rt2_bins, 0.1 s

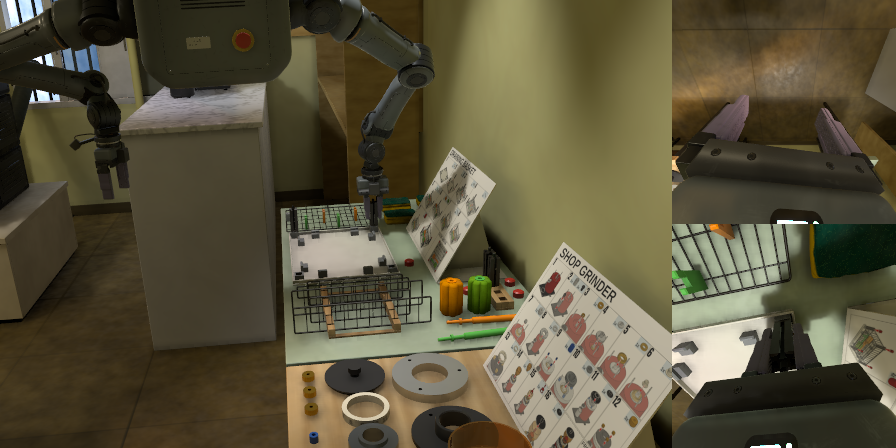R 350 -441 63, 0 0 -100, -10 -100 0, 27. L 251 310 251, 0 0 -100, 96 -28 0, 94. Base. Camera -1559 18 742, 93 -16 -34, -19 -98 -4

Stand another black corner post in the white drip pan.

0 128 128 127 128 128 128 254 128 128 128 128 128 128 0 128 128 128
